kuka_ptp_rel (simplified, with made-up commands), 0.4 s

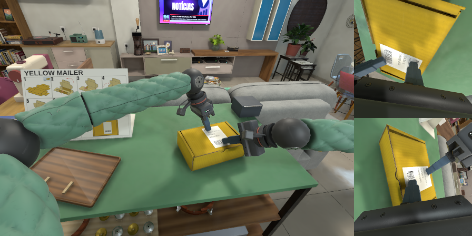R joints 109 39 -97 124 -114 47 -20, 703 59 87, 53 59 -62, 62 23 75, 0. L joints 114 42 -104 98 124 -74 -16, 779 116 88, -6 -39 -92, 92 33 -20, 0. Torso joints 455. Camera 248 258 498, 82 -2 -57, -1 -100 3

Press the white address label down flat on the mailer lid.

R: PTP_REL {A1 0.21, A2 0.15, A3 0.23, A4 0.26, A5 0.33, A6 0.23, A7 0.00}
R: GRIP(0.1)
L: PTP_REL {A1 0.26, A2 -0.05, A3 0.26, A4 -0.18, A5 0.24, A6 -0.43, A7 0.09}
